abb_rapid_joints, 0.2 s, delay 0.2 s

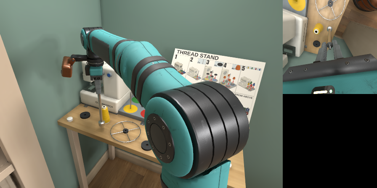R joints 39 9 86 0 85 -72, 596 -430 235, 0 1 -100, -55 83 1, 19. Base. Camera 164 133 632, 32 -80 -51, -92 -39 4
MoveAbsJ [38.9,8.6,86.0,0.3,85.5,-72.3], vmax, fine, tool0;
g_MoveTo 18.9;
Set_base [0.0,0.0,0.0];

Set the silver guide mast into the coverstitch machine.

MoveAbsJ [47.0,9.0,81.3,-0.1,89.6,-96.6], vmax, fine, tool0;
g_MoveTo 0.3;
Set_base [0.2,0.1,0.0];
